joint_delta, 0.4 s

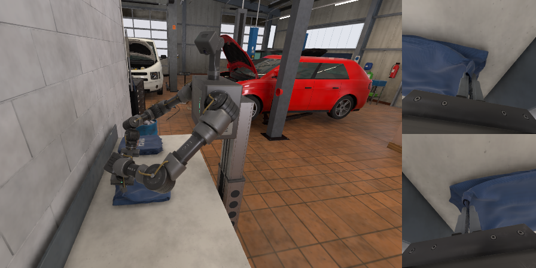R joints 53 26 -71 82 -62 -24 36, 546 -117 97, 16 34 -93, -99 0 -17, 5. L joints 45 20 -55 78 -71 -33 29, 547 94 96, 15 -34 -93, 99 0 16, 4. Torso joints 923. Base. Camera 330 976 805, -21 -89 -40, -98 21 4

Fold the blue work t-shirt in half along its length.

R516446487344483577447495 L528455486343501559438496 B500500500
